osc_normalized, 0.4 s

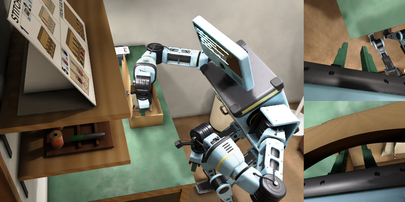R 518 -160 66, -1 1 -100, -13 -99 -1, 32. L 411 245 113, 0 0 -100, -60 -80 0, 30. Base. Camera 904 947 1255, -27 -68 -68, -94 32 5

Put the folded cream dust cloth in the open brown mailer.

[0.004, 0.028, 0.191, 0.003, 0.011, 0.006, 0.41, 0.000, 0.000, 0.000, 0.000, 0.000, 0.000, 0.46, 0.000, 0.000, 0.000]
